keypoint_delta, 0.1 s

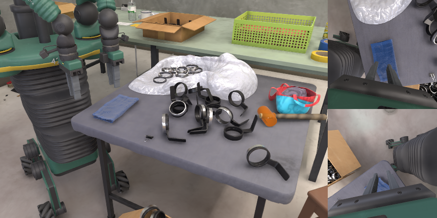R -344 478 979, 0 100 0, -62 0 78, 30. L -209 478 1082, 0 100 0, 62 0 -78, 30. Base. Camera 1211, 0 49 87, 100 1 0

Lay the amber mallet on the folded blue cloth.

R501500500500501500500501500 L501500500499501500499501500 B491531428
